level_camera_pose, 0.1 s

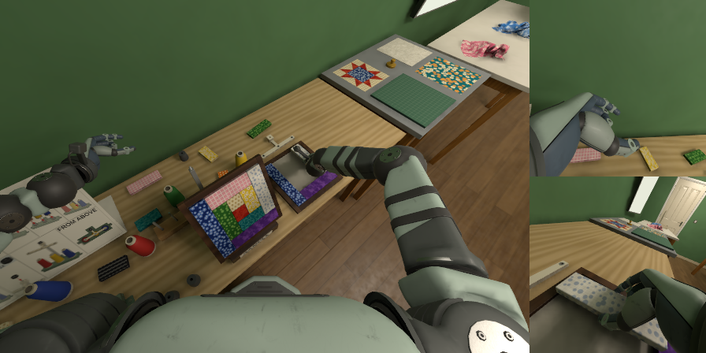R 193 707 532, -29 86 42, 79 -4 61, 26, tips 12 12 105, 12 63 105, 5 38 52, -8 36 47. L -382 426 372, 57 47 67, 76 0 -65, 33, tips 13 -8 104, 13 -71 105, 6 -36 62, -9 -33 56. Base. Head 0 58. Camera 749, 0 85 53, 100 0 0
R548677383471586542579496561026t500500500i500500500m500500500r500500500 L404607343557547567576500435033t500500500i500500500m500500500r500500500 B500500500 E500500

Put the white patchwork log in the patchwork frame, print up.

R552679385475587542579493561011t501515498i502486497r500499501 Lt499500500m500500499 E500499
